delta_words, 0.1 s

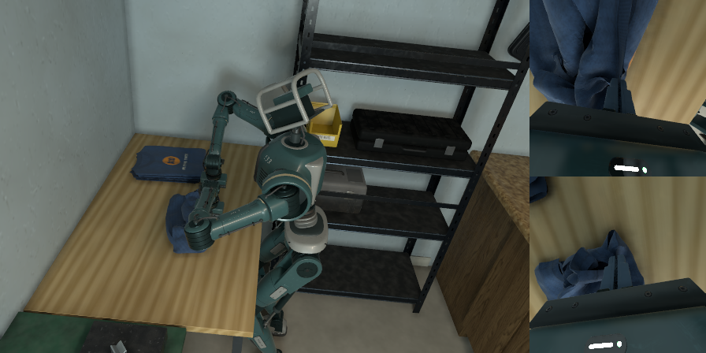R -119 1168 1582, 2 97 25, 100 -1 -6, 3. L -122 1165 1368, -3 98 17, 100 4 -5, 2. Base. Camera 2025, 5 55 83, 100 -9 0

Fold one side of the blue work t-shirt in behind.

R right 25 down 16 tipright 3 close 1 L right 26 down 19 tipright 3 close 2
